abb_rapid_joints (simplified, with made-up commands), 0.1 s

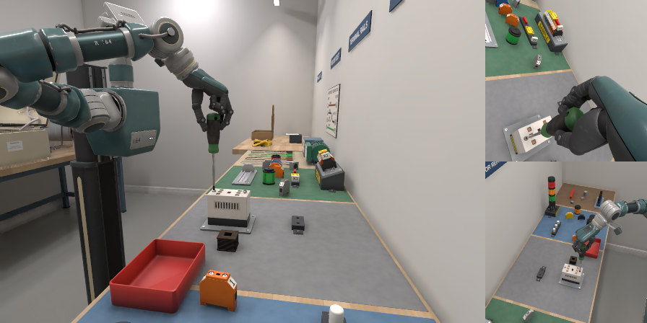R joints 121 70 -94 125 106 -64 11, 430 -133 262, 5 5 -100, 67 74 7, 24, tips 12 26 124, 23 63 124, 6 67 125, -10 43 56, -22 42 51. Torso joints 595. Base. Camera 713 -770 302, -30 94 -19, 95 30 0
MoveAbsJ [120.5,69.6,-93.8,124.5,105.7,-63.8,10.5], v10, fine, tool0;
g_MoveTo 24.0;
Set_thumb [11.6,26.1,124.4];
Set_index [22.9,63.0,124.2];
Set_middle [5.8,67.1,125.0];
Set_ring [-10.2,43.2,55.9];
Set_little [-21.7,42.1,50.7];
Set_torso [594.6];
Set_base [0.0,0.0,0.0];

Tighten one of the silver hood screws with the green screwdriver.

MoveAbsJ [120.6,69.7,-94.1,125.2,104.3,-63.7,12.8], v30, fine, tool0;
g_MoveTo 9.2;
Set_thumb [15.8,50.8,116.7];
Set_index [21.1,52.6,120.5];
Set_middle [6.0,53.9,120.6];
Set_ring [-10.6,42.6,55.6];
Set_little [-21.3,42.1,50.7];
Set_base [0.0,0.1,0.0];
